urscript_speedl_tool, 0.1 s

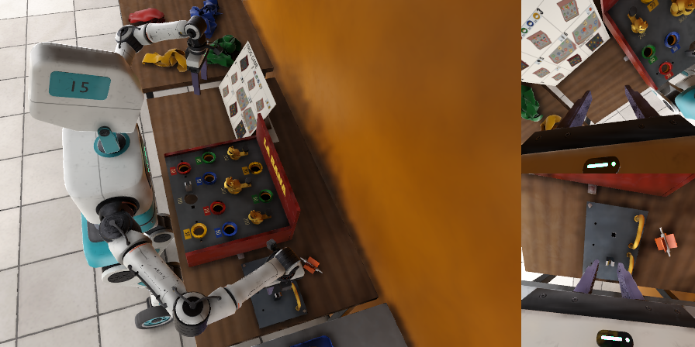R 134 1283 394, -1 100 1, 96 1 29, 44. L -173 1072 1138, 0 100 0, -22 0 -98, 80. Base. Camera 1400, 5 83 56, 100 -6 0

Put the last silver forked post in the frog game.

speedl(in_tool([-0.015, 0.004, 0.085, 0.00, 0.00, 0.00]), a=5) # right
rq_move(167) # right
speedl(in_tool([0.000, 0.000, 0.000, 0.00, 0.00, 0.00]), a=5) # left
rq_move(96) # left
set_base([0.000, 0.000, 0.00])
